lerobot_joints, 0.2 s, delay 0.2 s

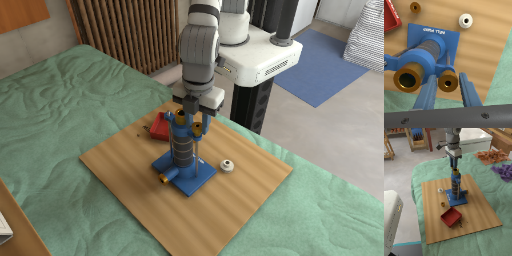R joints -38 33 98 0 49 -165, 493 343 1036, 0 0 -100, -39 92 0, 33. Torso joints 591. Camera 814 734 1538, -43 -56 -71, -79 61 0
{"j1.pos": -38.4, "j2.pos": 33.0, "j3.pos": 98.4, "j4.pos": 0.0, "j5.pos": 48.6, "j6.pos": -164.7, "grip.pos": 30, "t1.pos": 590.6}

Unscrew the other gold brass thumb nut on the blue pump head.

{"j1.pos": -38.4, "j2.pos": 33.1, "j3.pos": 98.4, "j4.pos": 0.1, "j5.pos": 48.6, "j6.pos": -125.3, "grip.pos": 38, "t1.pos": 590.6}
